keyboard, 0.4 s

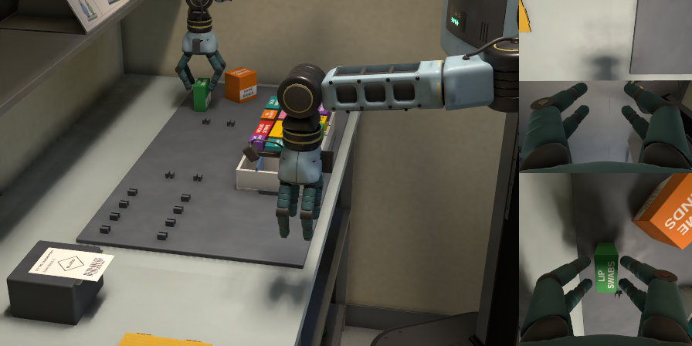R -140 735 1969, 0 100 1, 99 0 -15, 39, tips 19 -28 131, 19 28 131, -19 28 131, -19 -28 131. L 67 675 1186, 0 100 0, 22 0 98, 49, tips 19 33 131, 19 -32 131, -19 -32 131, -19 32 131. Base. Camera 810, 0 45 89, 100 0 0

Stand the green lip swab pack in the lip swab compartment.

R> f1 s1 x17 thumb 0 7 0 index 0 -7 0 middle 0 -7 0 ring 0 7 0 L> x1
